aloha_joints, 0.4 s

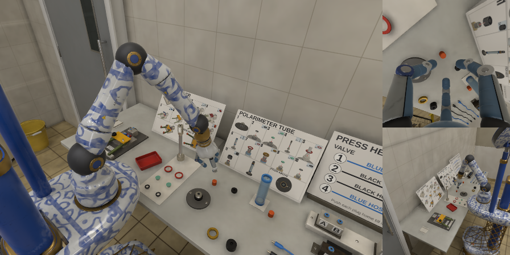R joints 0 32 -32 120 50 21 -7, 476 -217 928, 26 -14 -95, 41 -88 24, 44, tips 0 -30 146, 26 15 146, -26 15 146. Torso joints 584. Base. Camera -168 -576 1631, 66 49 -57, 61 -79 2
[0.007, 0.566, -0.565, 2.087, 0.869, 0.373, -0.129, 0.31, 0.000, -0.030, 0.146, 0.026, 0.015, 0.146, -0.026, 0.015, 0.146, 0.584, 0.000, 0.000, 0.000]

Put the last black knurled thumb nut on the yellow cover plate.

[0.223, 0.924, -0.577, 1.563, 0.681, 0.765, -0.300, 0.31, 0.000, -0.030, 0.146, 0.025, 0.014, 0.146, -0.026, 0.015, 0.146, 0.583, 0.000, 0.000, 0.000]
